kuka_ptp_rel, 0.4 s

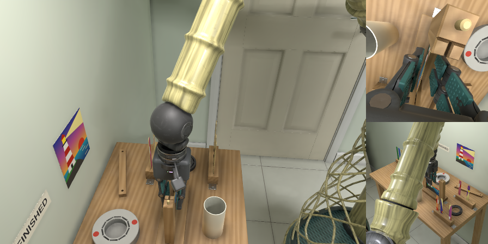R joints 126 3 16 93 -25 -36 146, 798 -108 112, 1 0 -100, 89 -46 0, 22. Torso joints 643. Base. Camera 952 330 691, -30 -74 -60, -93 38 0

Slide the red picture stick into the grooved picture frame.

PTP_REL {A1 7.35, A2 3.05, A3 1.74, A4 2.64, A5 0.89, A6 -4.41, A7 -1.13}
